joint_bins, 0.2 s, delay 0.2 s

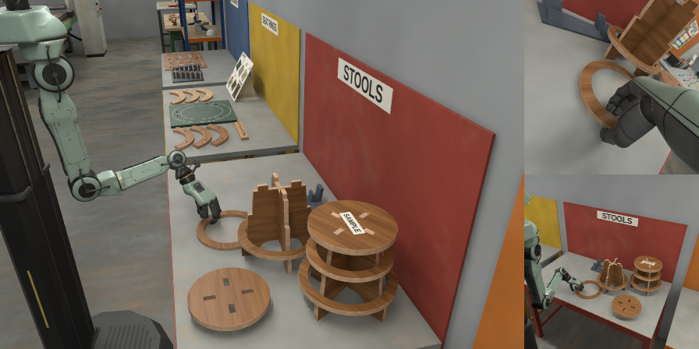R joints -26 -4 101 -33 -82 69, 506 95 22, 1 3 -100, 74 -67 -2, 39, tips 20 27 149, 31 85 150, 8 85 150, -13 48 79. Torso joints 788. Base. Camera 636 -1380 976, 6 88 -46, 100 -7 -2

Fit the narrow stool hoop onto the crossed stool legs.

128 128 126 128 129 129 59 128 129 128 128 126 128 128 127 128 128 128 128 128 128 128 128
